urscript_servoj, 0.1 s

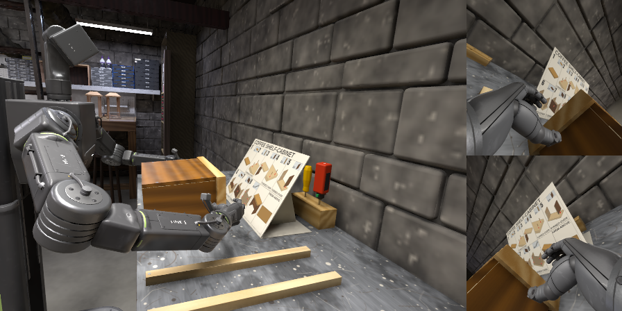R joints 40 66 -64 91 8 32 140, 535 -218 104, 1 99 -12, 100 0 7, 55, tips 12 6 104, 18 73 105, 3 73 106, -11 74 102, -23 75 92. L joints 18 52 -28 94 142 -33 -7, 536 192 105, 1 -99 -12, -100 0 -6, 55, tips 13 -6 105, 18 -73 105, 4 -73 105, -10 -73 102, -23 -76 92. Torso joints 640. Base. Camera 285 -950 406, 34 92 -19, 94 -33 5
servoj([0.7064, 1.1483, -1.1177, 1.5884, 0.1342, 0.5653, 2.4374]) # right
rq_move(82) # right
set_thumb([0.012, 0.006, 0.104]) # right
set_index([0.018, 0.073, 0.105]) # right
set_middle([0.003, 0.073, 0.106]) # right
set_ring([-0.011, 0.074, 0.102]) # right
set_little([-0.023, 0.075, 0.092]) # right
servoj([0.3128, 0.9115, -0.4900, 1.6354, 2.4827, -0.5693, -0.1188]) # left
rq_move(82) # left
set_thumb([0.013, -0.006, 0.105]) # left
set_index([0.018, -0.073, 0.105]) # left
set_middle([0.004, -0.073, 0.105]) # left
set_ring([-0.010, -0.073, 0.102]) # left
set_little([-0.023, -0.076, 0.092]) # left
set_torso([0.640])
set_base([0.000, 0.000, 0.0000])

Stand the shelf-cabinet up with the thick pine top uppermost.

servoj([0.7045, 1.1227, -1.1143, 1.6263, 0.1359, 0.5035, 2.4219]) # right
set_ring([-0.010, 0.074, 0.102]) # right
servoj([0.3275, 0.8917, -0.5224, 1.6682, 2.4489, -0.5174, -0.1010]) # left
rq_move(83) # left
set_middle([0.003, -0.073, 0.105]) # left
set_base([0.000, 0.000, 0.0003])
